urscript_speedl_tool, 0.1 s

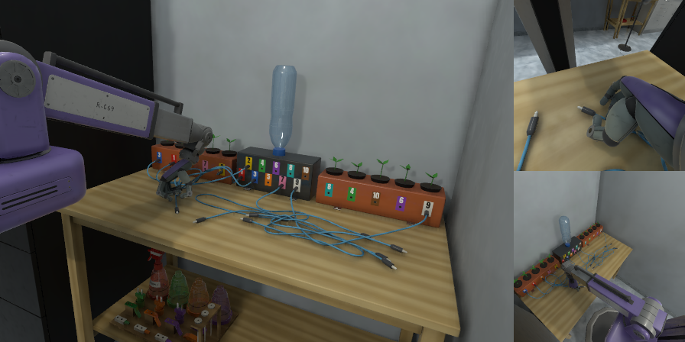R -227 417 987, 25 89 -38, -95 15 -27, 8, tips 17 29 104, 18 67 105, 6 36 87, -9 31 78, -19 32 70. Base. Camera 444, 1 30 96, 100 -5 0

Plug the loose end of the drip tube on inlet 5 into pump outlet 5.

speedl(in_tool([0.003, 0.015, 0.098, -0.15, 0.02, -0.03]), a=5)
rq_move(233)
set_thumb([0.000, 0.000, 0.000])
set_index([0.000, 0.000, 0.000])
set_middle([0.000, 0.000, 0.000])
set_ring([0.000, 0.000, 0.000])
set_little([0.000, 0.000, 0.000])
set_base([0.000, 0.000, 0.00])
